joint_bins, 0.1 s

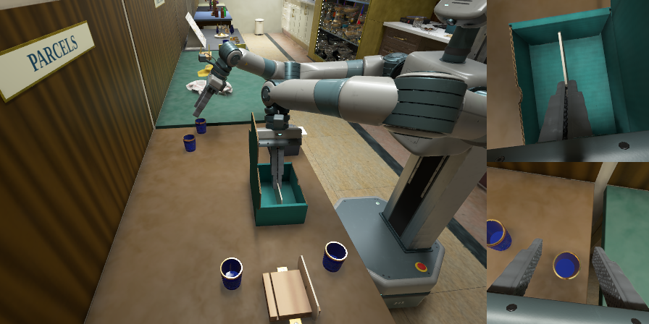R joints 81 21 -54 66 -133 86 31, 896 -200 890, 57 2 -82, 3 -100 0, 71. L joints 113 27 -115 95 -81 94 152, 633 235 844, 0 38 -93, 100 0 0, 2. Torso joints 508. Base. Camera 765 779 1338, -5 -80 -60, -100 6 0

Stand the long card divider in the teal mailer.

128 128 128 128 128 128 128 142 127 128 128 128 128 128 128 0 128 128 128 128
